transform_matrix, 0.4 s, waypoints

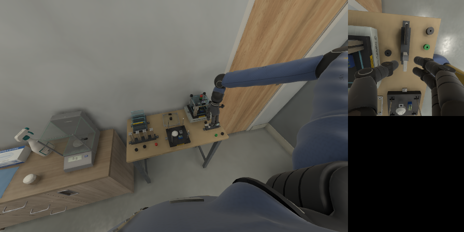R 652 -468 105, -7 0 -100, -100 1 7, 37, tips 0 -30 176, 15 29 178, -15 29 178. Base. Head -14 48. Camera 133 -29 858, 65 -16 -75, -25 -97 0
matrix: -0.008 -0.998 -0.069 0.652 -1.000 0.008 0.003 -0.468 -0.002 0.069 -0.998 0.105; gripper: 0.037; thumb: 0.000 -0.030 0.176; index: 0.015 0.029 0.178; middle: -0.015 0.029 0.178
base: 0.000 0.000 0.000
head: -0.250 0.838

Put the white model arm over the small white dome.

matrix: -0.010 -0.998 -0.065 0.653 -1.000 0.010 0.002 -0.467 -0.002 0.066 -0.998 0.103; thumb: 0.000 -0.031 0.176
head: -0.249 0.838
